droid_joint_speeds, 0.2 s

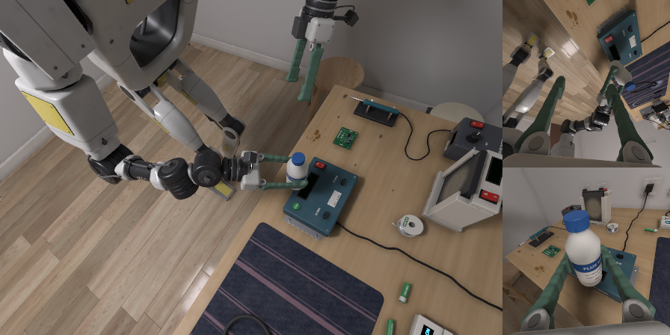R joints 26 16 -8 115 -34 -28 -155, 603 -138 137, 77 55 -32, 59 -81 0, 50. L joints 123 23 -84 106 -75 10 -140, 510 22 276, -5 -37 -93, 71 -67 23, 87. Torso joints 433. Camera 725 -413 739, -36 32 -87, 83 54 -14

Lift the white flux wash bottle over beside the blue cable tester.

[0.01, -0.16, -0.30, 0.00, -0.04, -0.04, -0.17, 0.64, 0.40, -0.51, -0.58, -0.40, -0.03, 0.14, -0.34, 0.38, 0.002]
